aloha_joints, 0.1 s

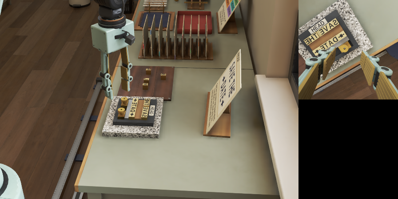R joints 33 20 126 0 33 93, 506 -310 148, 1 -1 -100, -80 59 -1, 63. Torso joints 54. Base. Camera -830 -664 923, 84 15 -51, 17 -99 -2
[0.577, 0.345, 2.201, 0.000, 0.582, 1.631, 0.36, 0.054, 0.000, 0.000, 0.000]

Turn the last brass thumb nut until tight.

[0.578, 0.273, 2.168, 0.002, 0.701, 1.629, 0.46, 0.054, 0.000, 0.000, 0.000]
